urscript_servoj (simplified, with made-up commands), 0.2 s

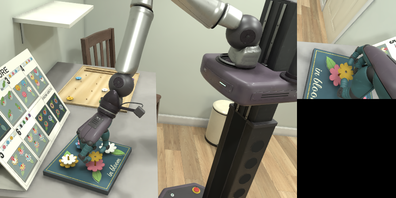R joints 22 68 34 100 19 -12 -69, 568 113 881, 0 0 -100, 84 55 0, 20, tips 17 22 106, 17 71 108, 6 44 66, -10 42 58, -22 40 53. Torso joints 830. Base. Camera 660 720 1429, -33 -82 -48, -94 31 11
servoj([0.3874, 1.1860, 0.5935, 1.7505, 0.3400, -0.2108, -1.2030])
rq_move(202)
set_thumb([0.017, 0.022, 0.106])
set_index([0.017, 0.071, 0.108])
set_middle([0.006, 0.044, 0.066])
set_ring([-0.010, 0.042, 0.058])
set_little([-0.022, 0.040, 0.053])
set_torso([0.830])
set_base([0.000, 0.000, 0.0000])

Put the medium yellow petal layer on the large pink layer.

servoj([0.3876, 1.1927, 0.5941, 1.7480, 0.3370, -0.2142, -1.2036])
rq_move(242)
set_thumb([0.017, 0.025, 0.105])
set_index([0.017, 0.066, 0.106])
set_middle([0.006, 0.045, 0.066])
set_ring([-0.010, 0.042, 0.059])
set_base([0.000, 0.000, 0.0001])
